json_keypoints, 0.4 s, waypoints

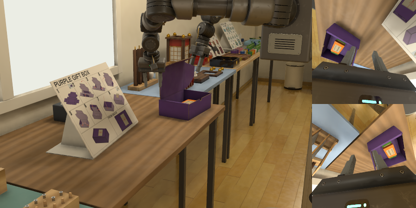R 575 -211 174, 15 31 -94, -90 44 0, 52. L 582 199 173, 14 -32 -94, 91 41 0, 51. Base. Camera -255 1600 546, 49 -83 -27, -86 -51 0
{"right": {"points": [557.1, -248.1, 286.4, 607.1, -226.9, 173.6, 542.5, -195.6, 173.7]}, "left": {"points": [564.9, 237.1, 285.7, 614.4, 213.6, 173.1, 549.1, 184.6, 173.2]}, "base": [0.0, 0.0, 0.000]}

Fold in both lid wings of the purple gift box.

{"right": {"points": [610.9, -249.2, 285.7, 661.9, -218.7, 172.7, 577.1, -199.1, 173.3]}, "left": {"points": [617.8, 235.0, 285.2, 668.6, 203.0, 172.7, 583.7, 186.3, 172.4]}}
